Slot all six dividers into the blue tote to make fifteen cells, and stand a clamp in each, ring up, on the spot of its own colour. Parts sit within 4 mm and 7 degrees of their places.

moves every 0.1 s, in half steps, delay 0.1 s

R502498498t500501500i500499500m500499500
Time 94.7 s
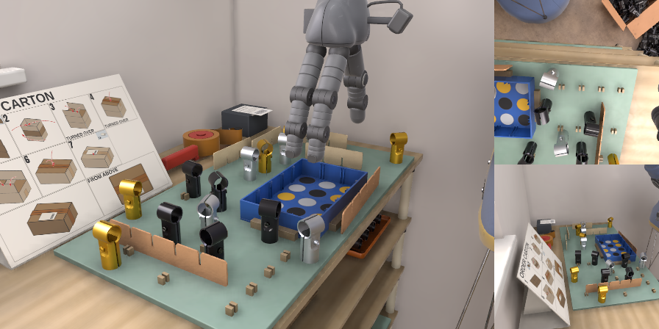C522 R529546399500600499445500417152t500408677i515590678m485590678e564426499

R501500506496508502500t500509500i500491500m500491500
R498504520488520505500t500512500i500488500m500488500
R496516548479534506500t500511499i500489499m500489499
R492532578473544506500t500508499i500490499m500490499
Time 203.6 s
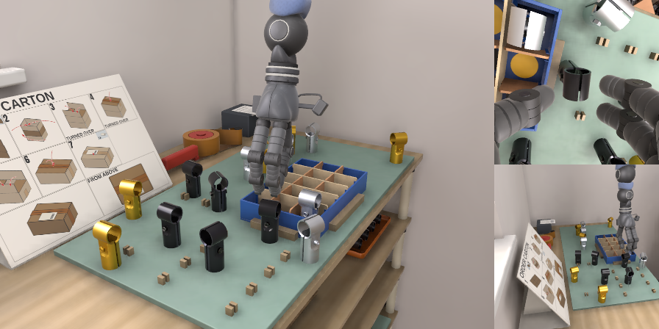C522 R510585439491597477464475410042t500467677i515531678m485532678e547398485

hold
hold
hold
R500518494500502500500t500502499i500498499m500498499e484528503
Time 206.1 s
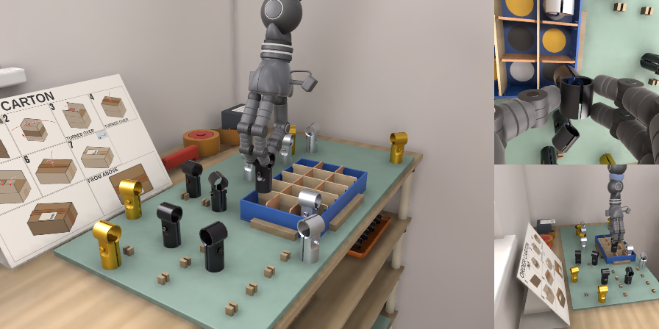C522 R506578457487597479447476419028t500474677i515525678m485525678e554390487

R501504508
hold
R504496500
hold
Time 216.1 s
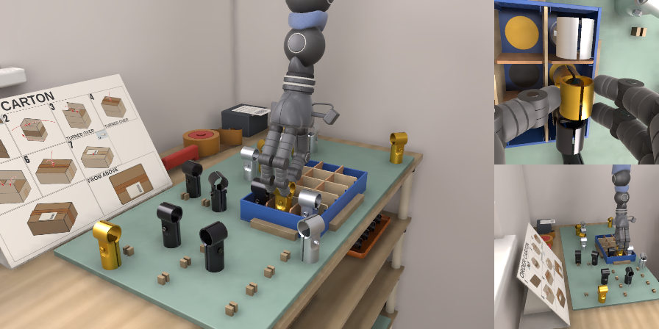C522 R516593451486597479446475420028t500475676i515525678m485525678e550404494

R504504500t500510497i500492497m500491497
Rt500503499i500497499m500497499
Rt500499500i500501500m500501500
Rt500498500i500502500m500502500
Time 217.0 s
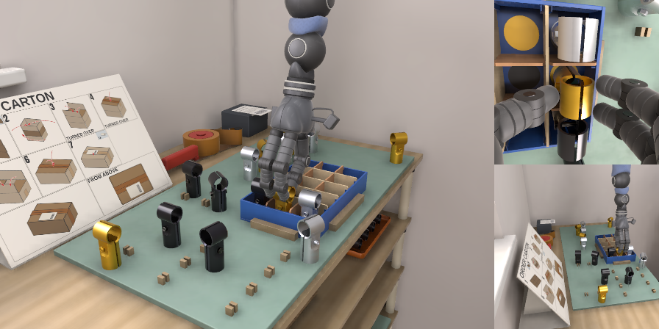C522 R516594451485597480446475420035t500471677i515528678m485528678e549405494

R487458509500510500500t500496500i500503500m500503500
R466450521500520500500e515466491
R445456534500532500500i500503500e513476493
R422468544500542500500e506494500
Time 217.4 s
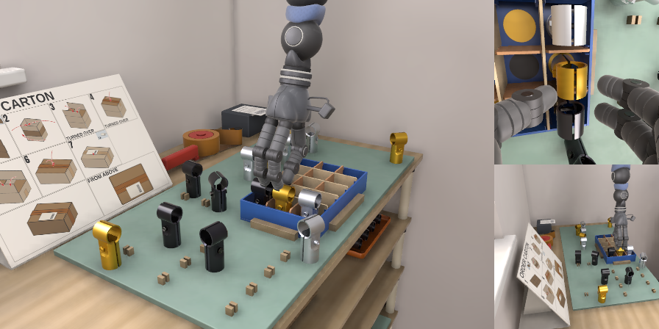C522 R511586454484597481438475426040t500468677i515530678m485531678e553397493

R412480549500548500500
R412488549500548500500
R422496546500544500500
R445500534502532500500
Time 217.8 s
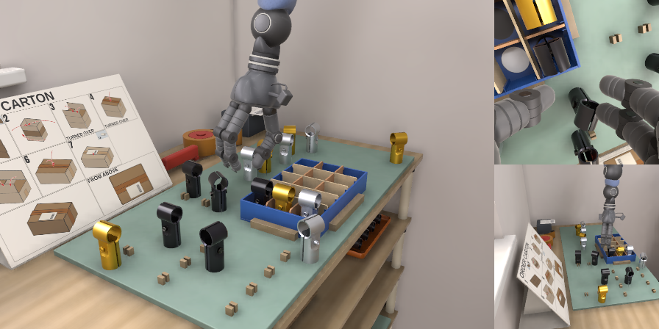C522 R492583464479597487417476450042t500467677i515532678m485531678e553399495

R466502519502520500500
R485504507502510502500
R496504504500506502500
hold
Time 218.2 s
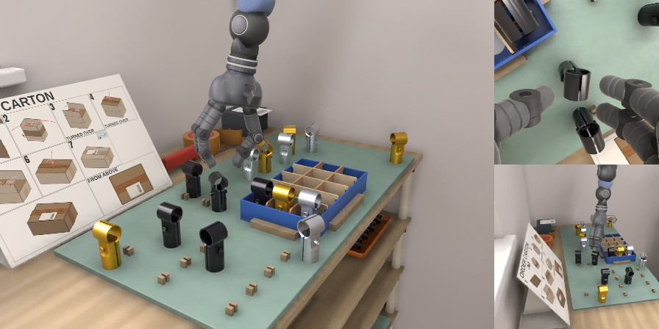C522 R485585468478597491411476462042t500467677i515532678m485531678e552402496

hold
hold
R498518498t500502499i500498499m500498499
R494538498500502500500t500505499i500496499m500495499
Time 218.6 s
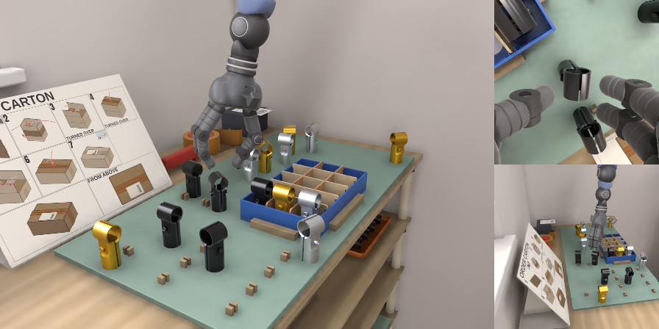C522 R485585469478597490410476463042t500467677i515531678m485531678e551404496

R492544497t500502500i500499500m500498500e472554504
R492534497t500503500i500498500m500497500
R498520498t500503501i500496501m500496501
R502508498t500504500m500495500
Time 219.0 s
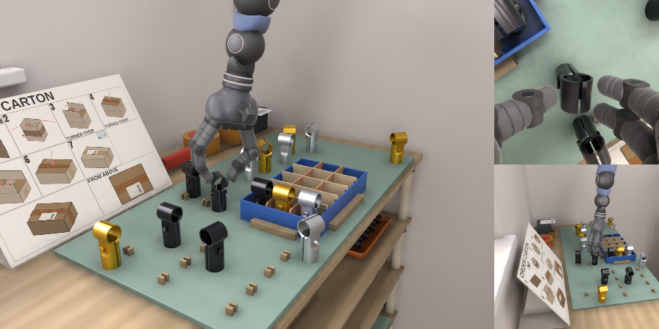C522 R483594468478597490410476464035t500471676i515529678m485527678e548411497

Rt500504500i500496500m500495500
Rt500499500i500499500m500500499
R502498500t500505499i500496499m500496499
Rt500510497i500492498m500492498
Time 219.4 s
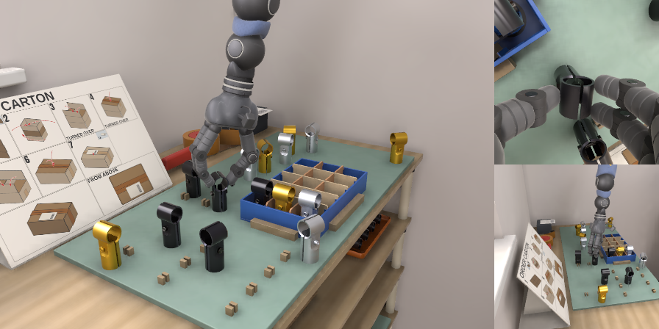C522 R483595468478597491410476464031t500472677i515526678m485525678e547412497

Rt500515495i500489497m500489497
Rm500489497
R504492500m500489497
R504468500
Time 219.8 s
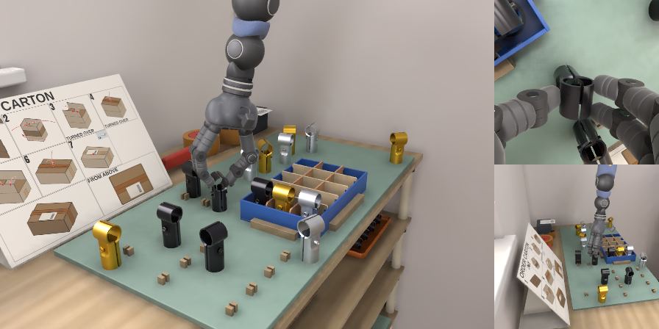C522 R483595468478597491410476464028t500474676i515525678m485524678e548412497

R508436499498498500500
R522406498500492500500
R543392496500484500500e544412480
R565404491500474500500e544416478
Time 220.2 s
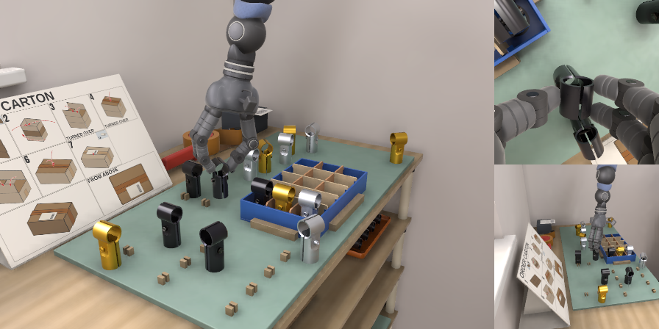C522 R485581468478597490412476460028t500474676i515525678m485524678e555396494

R585430489500466500500e540432481
R605466487500456500500
R617494488500450498500
R620516486500452498500
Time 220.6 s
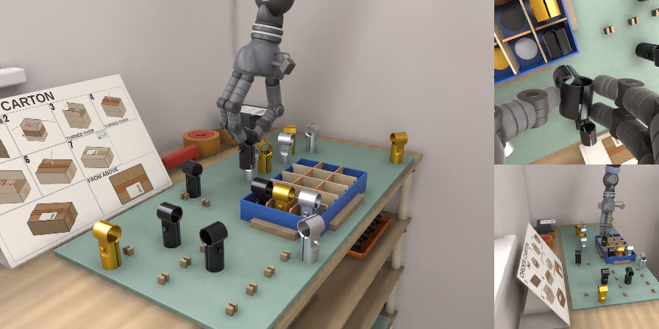C522 R504569465481597485426476438028t500474676i515525678m485524678e563383491

R607530487498456498500
R575538490498470500500
R543538496500484500500e473536508
R518526498
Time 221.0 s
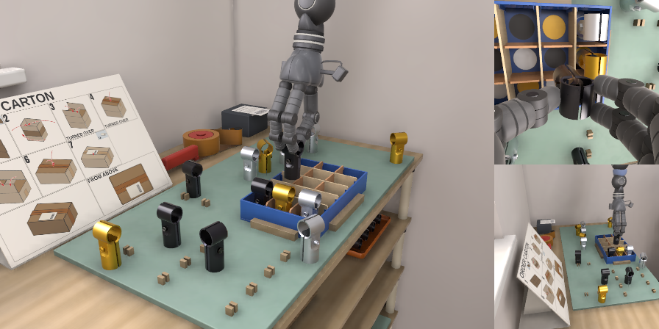C522 R523576462485597480445475420028t500474676i515525678m485524678e562387492

R508512499500498498500
hold
hold
hold
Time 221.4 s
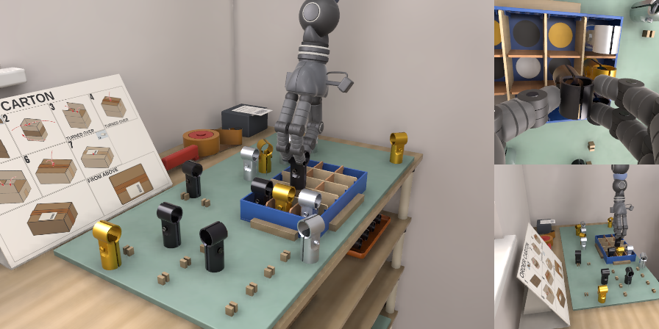C522 R524579462486597480446476419028t500474676i515525678m485524678e560388492

hold
R500516500500498502500
R500536500500496502500
R500552500500496502500
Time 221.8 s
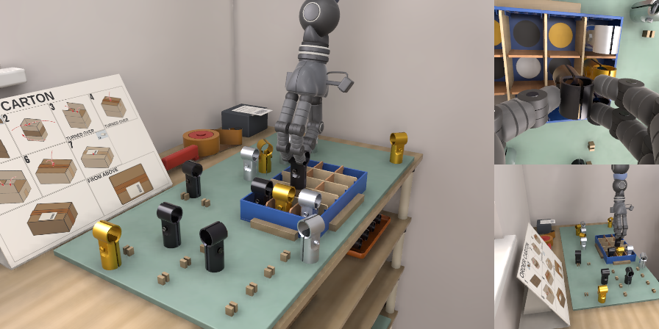C522 R524582462486597480447475419028t500474676i515525678m485524678e558392494

R500554500
R502544498
R504528498
R504512498
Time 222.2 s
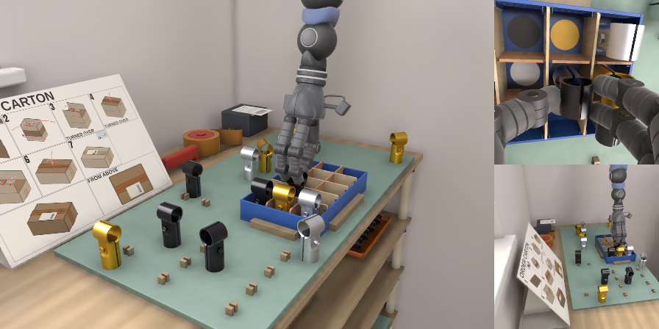C522 R523592462486597480448475418028t500474676i515525678m485524678e554401496

R504504500t500510497i500492498m500491498
Rt500503499i500497499m500497499
Rt500499500i500501500m500501500
R502498500498498500500t500498500i500502500m500502500
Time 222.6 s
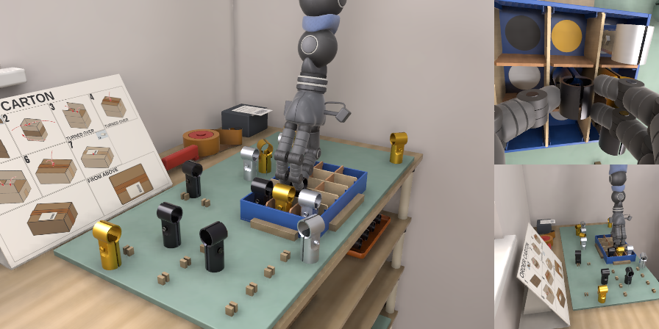C522 R523594462486597480448475418029t500473676i515525678m485525678e553402497

Rt500498500i500503500m500503500
R504498500500500500500
hold
Rm500501500
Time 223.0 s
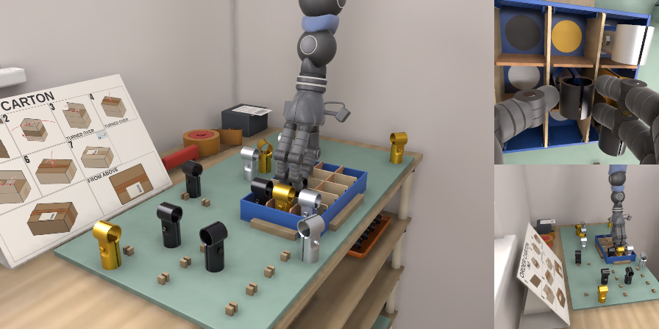C522 R524594462486597479448475418034t500471676i515528678m485527678e553403497

R502496500
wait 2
R502474494500496500500
R503452486500488500500t500496500i500503500m500503500
R502442470500474500500
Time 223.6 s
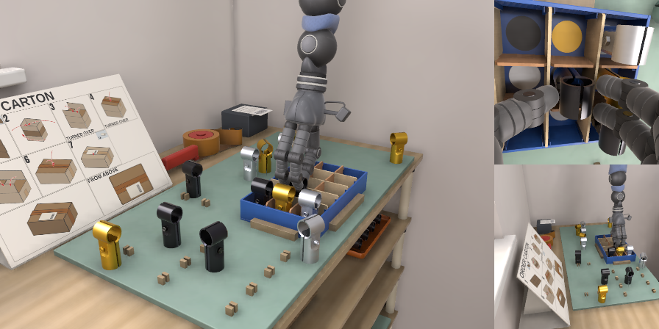C522 R523591462486597479450475417035t500471677i515528678m485528679e555398495

R502450454500460500500
R499464440500448500500e488482471
R498478430500440498500e475496468
R498490426500436498500e468508469
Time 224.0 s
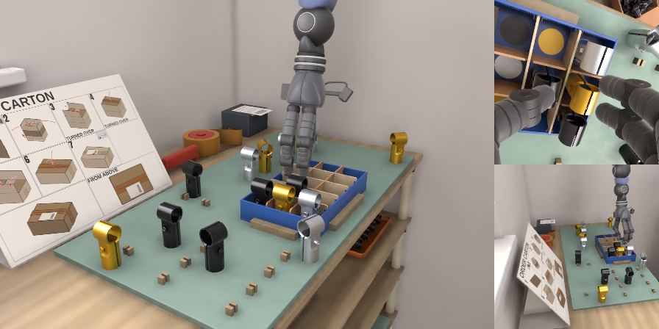C522 R524582451493597476478475406042t500467677i515531678m485531679e554392489

R498496426500434498500e466518473
R500500426500434500500e462524471
R502500426500436500500e458526468
R502504430500440500500e456530468
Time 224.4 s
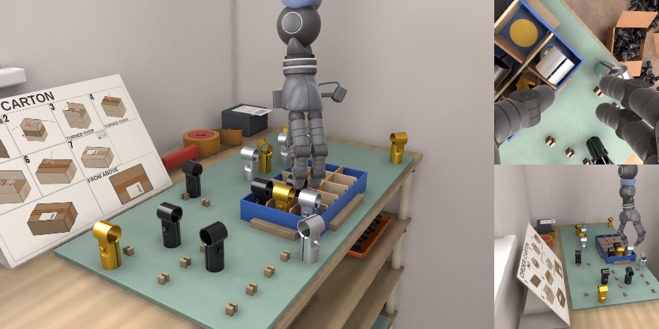C522 R523582435505597477524476406042t500467677i515531678m485531679e547395482

R501508436500446498500e458534472
R500510450500458500500e466532477
R503508466498472500500e473526482
R503506484498484500500e483520493
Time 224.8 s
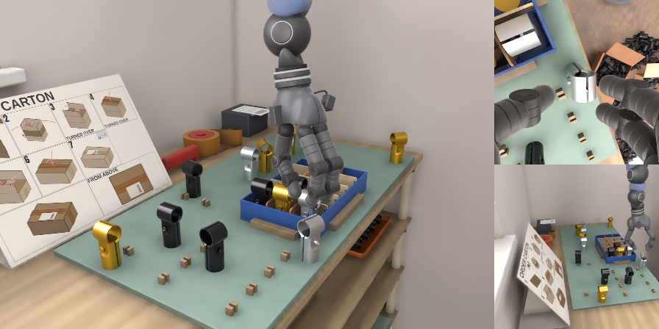C522 R523584423513597480555476420042t500467677i515531678m485531679e540400477

R502504494e490518501
R502502498e494514503
Re496510502
hold
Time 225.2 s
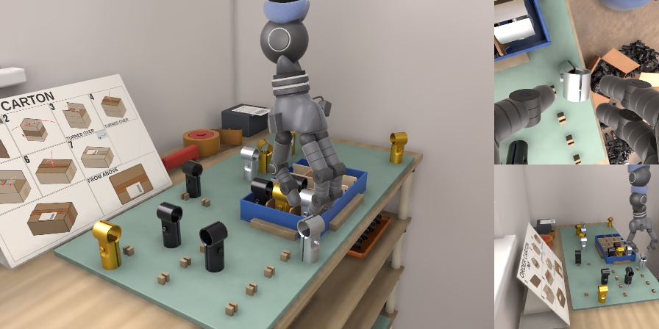C522 R523586422515597480559475423042t500467677i515531678m485531679e539401476

hold
R506516497t500502500i500499500m500499500
R511534493
R511540491500498500500t500501500
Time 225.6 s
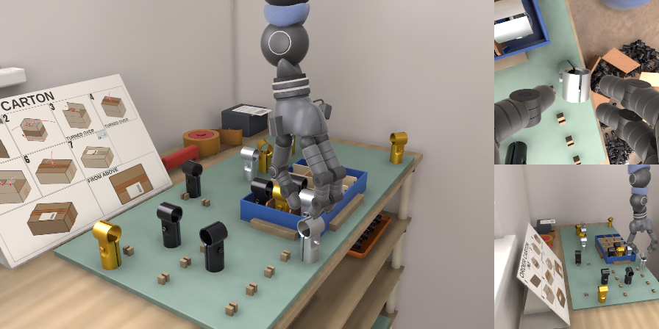C522 R524589421515597480559475423040t500468677i515531678m485530679e537405477

R509532493t500504500i500495500m500495500
R506520495500500502500t500505500i500494500m500494500
R506508499m500494500
Rt500505500i500494500m500494500
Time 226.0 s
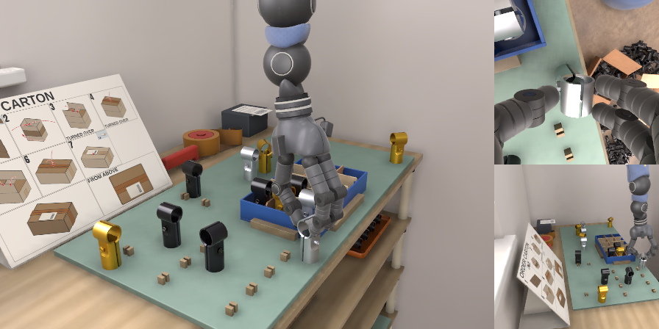C522 R524595420514597480559476423031t500472677i515526678m485526679e535411479

Rt500502499i500498499m500497499
Rt500507498i500495498m500494498
Rt500512496i500491497m500491497
Rt500514495i500490497m500490496
Rt500514495i500489497m500489496
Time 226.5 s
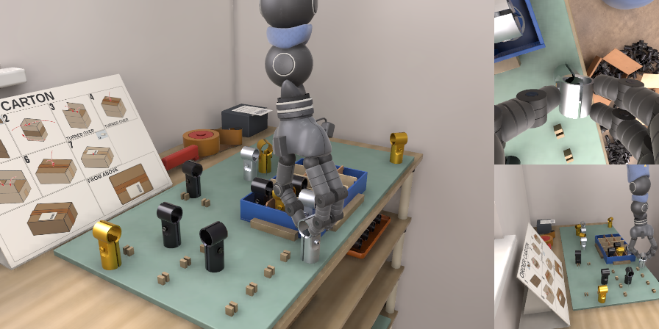C522 R524595420514597480559476423028t500474676i515524678m485524678e535411479

R502494500
R502472500
R502446504500504500500
R499418516500512500500
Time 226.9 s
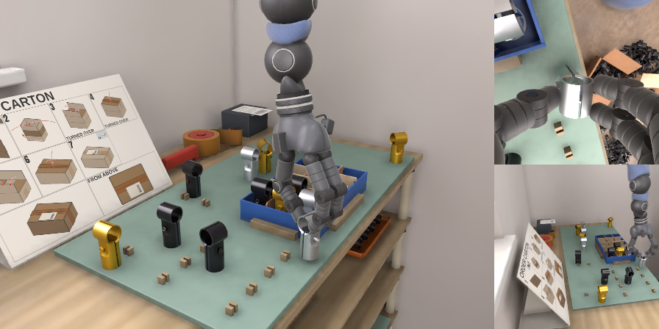C522 R524590420514597480559476423028t500474676i515524678m485524678e537406478

R498404530500522500500e552410496
R494406550500536500500e564412507
R488424567500548500500e564432521
R483448583500558500500
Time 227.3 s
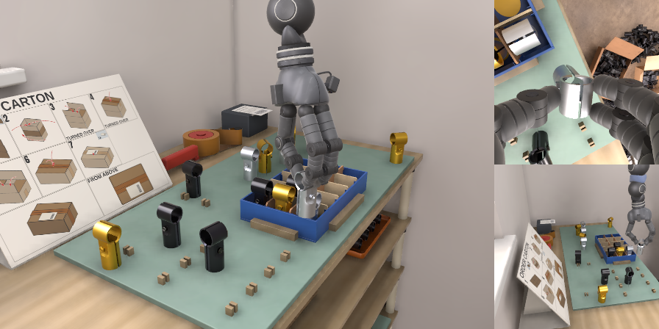C522 R522572430509597478538476411028t500474676i515524678m485524678e551387480

R483470589500562500500
R482486591500564500500
R482496591500566500500
R483504589502566500500e525510536
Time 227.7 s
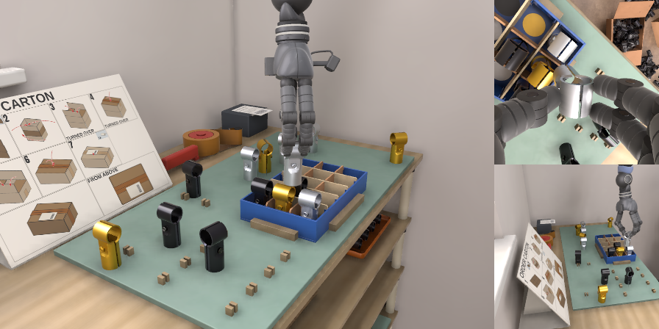C522 R518568449498597475494475403028t500474676i515524678m485524678e562383489

R485510587502564500500e515516533
R487522581502560500500e507526535
R488532571500552500500e497536534
R492536549502534500500
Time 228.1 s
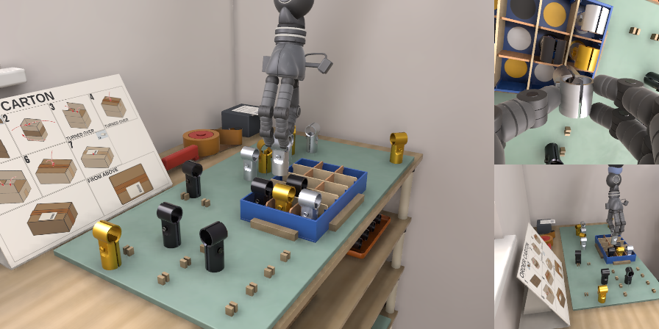C522 R514573466489597479453476415028t500474676i515524678m485524678e565387495

R496532526502518502500
R501522508502508502500
R504508500
R504500498
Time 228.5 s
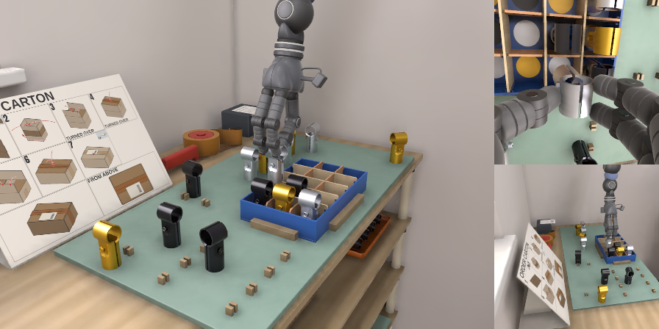C522 R513579469486597480446476419028t500474676i515524678m485524678e563391498

hold
hold
hold
R500516500498498500500
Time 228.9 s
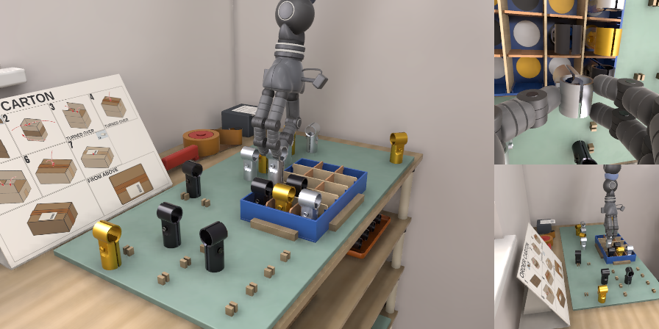C522 R513579469486597480446476419028t500474676i515524678m485524678e563391498

R500534500
R500550500498498500500
R500552502500498502500
R502542502
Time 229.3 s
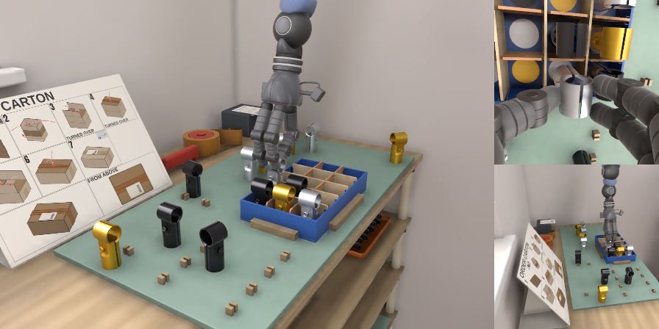C522 R512589470487597479447475419028t500474676i515524678m485524678e558400500

R504526500
R504512498500500500500
R504504498t500510497i500492498m500492498
R502500500t500503499i500497499m500497499
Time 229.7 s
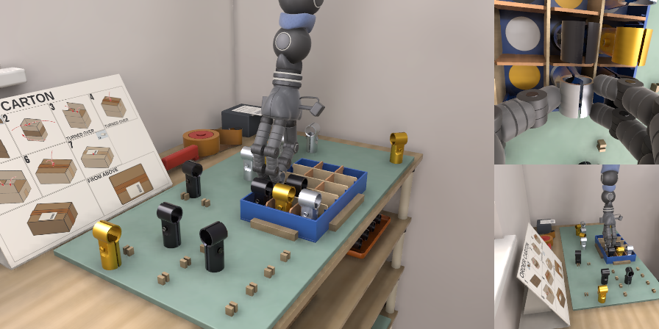C522 R512593469487597479448475419028t500474676i515524678m485524678e556404501

Rt500499500i500501500m500501500
Rt500498500i500502500m500502500
R504496500t500498500i500503500m500502500
Ri500502500
Rm500501500
Ri500501500m500502500
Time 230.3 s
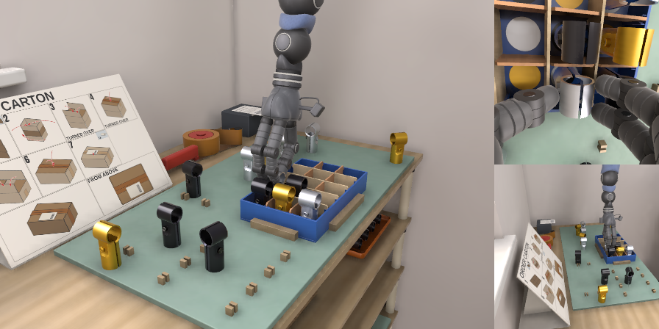C522 R512593470487597479448475419034t500471676i515528678m485528678e556404501

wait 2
R501480510500504500500
R502464526500510500500t500496500i500503500m500503500
R504460552500522500500
R504468577500534500500i500503500
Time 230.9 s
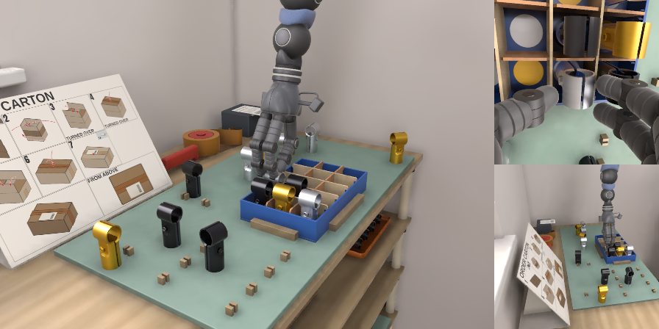C522 R512589473486597479443475421038t500469676i515529678m485530678e559399501

R502476598500542500500
R501482606500546500500
R503488611502546500500
R501492608502546500500
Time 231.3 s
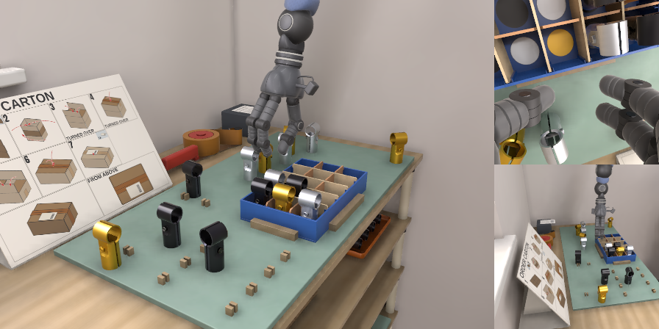C522 R512585494481597485422475442042t500467676i515531678m485531678e566396504

R503496605502546500500
R502496595502542500500e505516514
R500498570502532500500
R500500546502520500500
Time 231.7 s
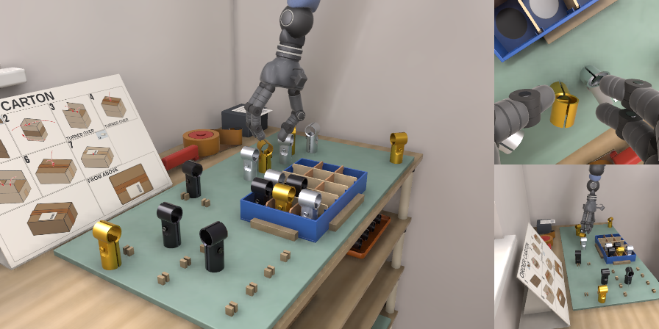C522 R512585515477597492408476469042t500467676i515532678m485531678e569397507

R502502524502512500500
R503502510
R502500502
hold
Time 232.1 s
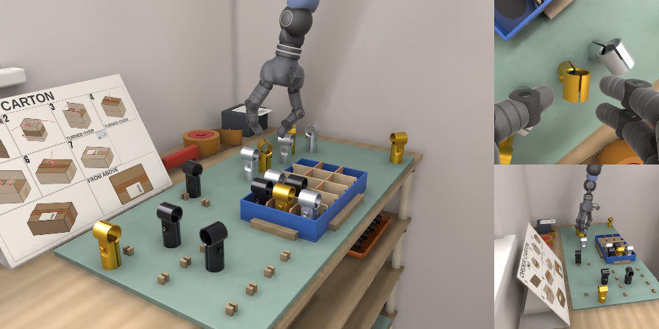C522 R512585520477597494406476476042t500467676i515532678m485531678e569397508

hold
hold
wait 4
R496518496t500501499i500498499m500498499
R490538495498500502500t500504499i500496499m500495499
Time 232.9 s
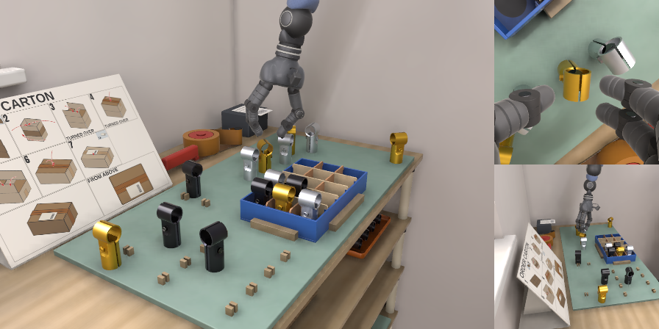C522 R512587520477597494406476476041t500467676i515531678m485531678e568399508

R490544495t500501500i500499500m500498500
R492532499t500503500i500497500m500497500
R496518498t500503501i500496500m500496500
R500506498m500495500
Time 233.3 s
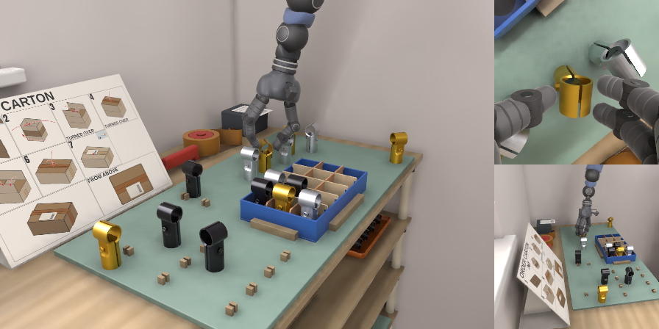C522 R509595520476597493406475476034t500471676i515528678m485527678e565406510

R502500498t500504500i500496500m500496500
R502498498t500501500i500496500m500501500
Ri500501500m500499500
Rt500506499i500497499m500495499
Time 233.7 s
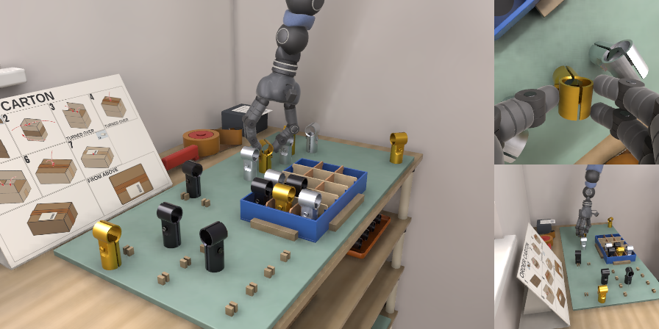C522 R509595520476597493406475476031t500472677i515525678m485525678e565406510

Rt500511497i500493498m500491498
Rt500514495i500490497m500489497
R502494498
R502472498t500513496i500490497m500489497
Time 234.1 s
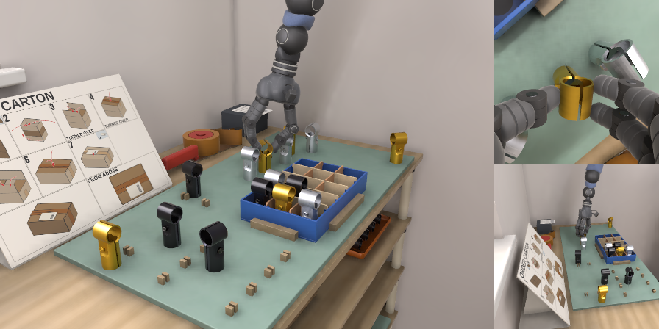C522 R509595520476597493406475476028t500474676i515525678m485524678e565406510

R502446496
R507422487500496500500
R514412471500492498500
R520420450500484500500
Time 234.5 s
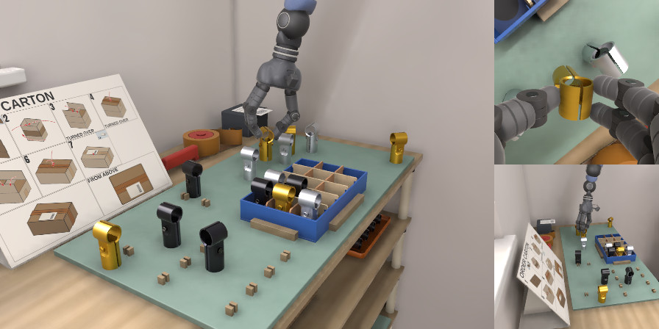C522 R510581517477597493407475473028t500474676i515524678m485524678e571394507

R530440430500478500500e512452473
R536462411500470500500e500468474
R539476399500466500500e494478475
R543486391498466498500
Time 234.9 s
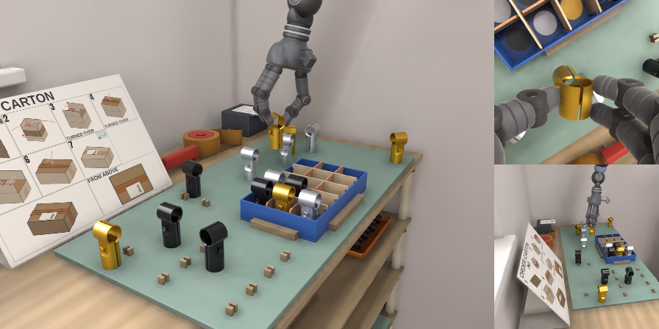C522 R517572499478597489414475455028t500474676i515524678m485524678e573384501

R545488389498464498500
R545488391498464500500
R545488389498464500500
R543492391500466500500
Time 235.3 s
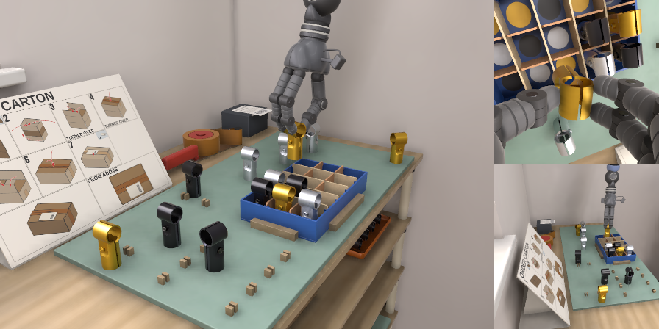C522 R526570476482597484428476435028t500474676i515524678m485524678e573380497

R543498395500466500500e473508484
R536514411498470500500e466524493
R528528430498478500500e462538503
R518534457498486500500
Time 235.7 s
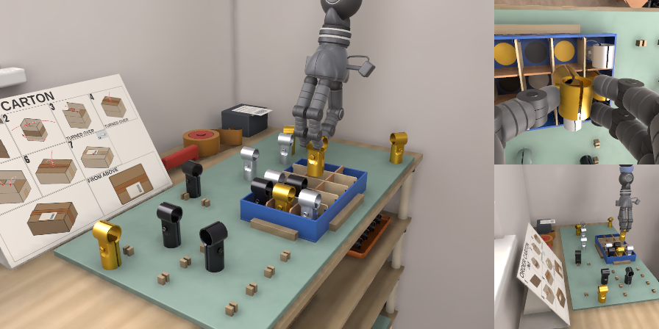C522 R534574457486597481443476421028t500474676i515524678m485524678e567383495

R512532479
R507522493
R506510497500498500500
hold
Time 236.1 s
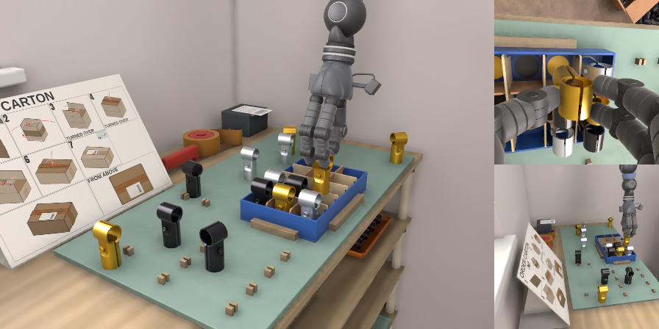C522 R535579454486597480446476419028t500474676i515524678m485524678e563389496

R504496500500500500500
R502496500
hold
hold
hold
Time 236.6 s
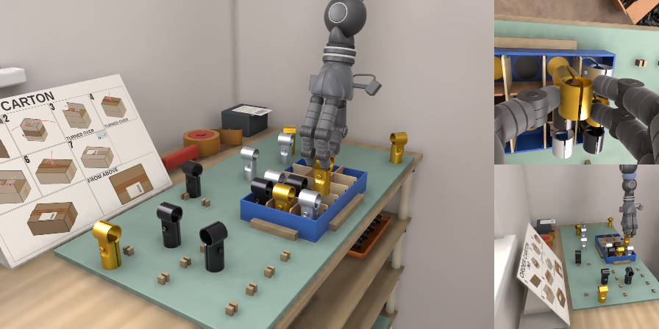C522 R535579454487597480446476419028t500474676i515524678m485524678e563389496

hold
R504496502
hold
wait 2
R502516500
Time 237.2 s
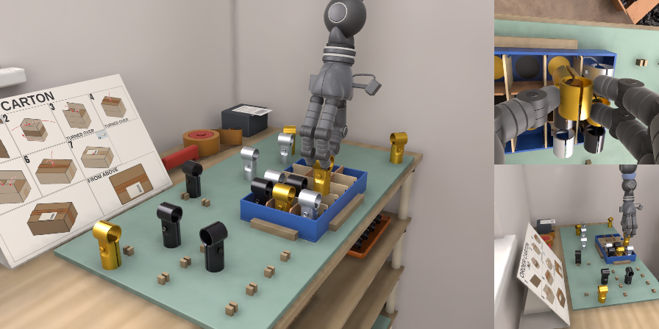C522 R535579455487597480446476419028t500474676i515524678m485524678e563389496

R500536500500498502500
R500552500
R500554502
R504544500
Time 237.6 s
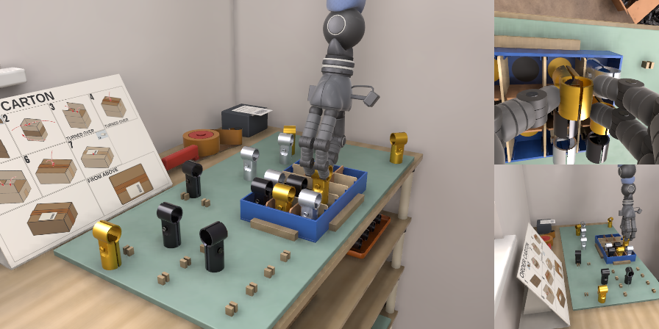C522 R534588455486597479447475419028t500474676i515524678m485524678e557399499

R504528500
R504514500
R504506498t500510497i500492498m500491497
Rt500503499i500497499m500497499
